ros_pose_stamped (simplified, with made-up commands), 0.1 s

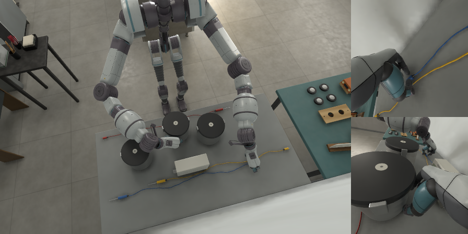R 748 -125 73, -32 13 -94, 41 91 -1, 36, tips 20 19 153, 22 96 155, 8 56 79. L 1002 330 12, 6 32 -95, -100 1 -6, 7, tips 24 -39 133, 27 -77 136, 9 -55 93. Base. Camera 1168 -157 1305, -43 6 -90, 24 97 -5
right_pose: {position: {x: 0.7483, y: -0.1245, z: 0.0730}, orientation: {x: -0.205, y: -0.963, z: -0.032, w: 0.172}}
right_gripper: {position: 0.0360}
right_thumb: {thumb_x: 0.0199, thumb_y: 0.0194, thumb_z: 0.1527}
right_index: {index_x: 0.0217, index_y: 0.0960, index_z: 0.1545}
right_middle: {middle_x: 0.0084, middle_y: 0.0557, middle_z: 0.0785}
left_pose: {position: {x: 1.0019, y: 0.3300, z: 0.0117}, orientation: {x: -0.698, y: 0.697, z: 0.095, w: 0.136}}
left_gripper: {position: 0.0066}
left_thumb: {thumb_x: 0.0240, thumb_y: -0.0389, thumb_z: 0.1333}
left_index: {index_x: 0.0265, index_y: -0.0772, index_z: 0.1355}
left_middle: {middle_x: 0.0085, middle_y: -0.0546, middle_z: 0.0931}
base: {forward: 0.0000, left: 0.0000, turn_left: 0.000}

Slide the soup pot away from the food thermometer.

right_pose: {position: {x: 0.7620, y: -0.1308, z: 0.0741}, orientation: {x: -0.205, y: -0.963, z: -0.031, w: 0.172}}
right_gripper: {position: 0.0424}
right_thumb: {thumb_x: 0.0213, thumb_y: 0.0136, thumb_z: 0.1532}
right_index: {index_x: 0.0211, index_y: 0.1028, index_z: 0.1546}
right_middle: {middle_x: 0.0084, middle_y: 0.0552, middle_z: 0.0835}
left_pose: {position: {x: 1.0019, y: 0.3297, z: -0.0002}, orientation: {x: -0.699, y: 0.696, z: 0.095, w: 0.136}}
left_gripper: {position: 0.0063}
left_thumb: {thumb_x: 0.0240, thumb_y: -0.0387, thumb_z: 0.1333}
left_index: {index_x: 0.0264, index_y: -0.0775, index_z: 0.1357}
left_middle: {middle_x: 0.0085, middle_y: -0.0547, middle_z: 0.0935}
base: {forward: 0.0003, left: -0.0001, turn_left: 0.000}
